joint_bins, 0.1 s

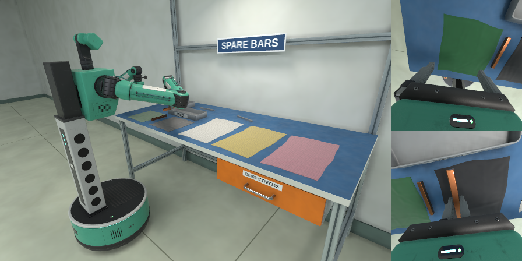R joints 70 44 -69 111 80 -102 65, 539 -199 909, 0 0 -100, -2 -100 0, 15. L joints 70 33 -59 118 84 -115 79, 484 129 977, 0 0 -100, 0 -100 0, 110. Torso joints 581. Base. Camera -508 -1473 1332, 67 65 -36, 68 -73 -5

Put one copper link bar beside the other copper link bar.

128 128 128 128 128 128 128 1 128 128 128 128 128 128 128 255 128 123 145 128
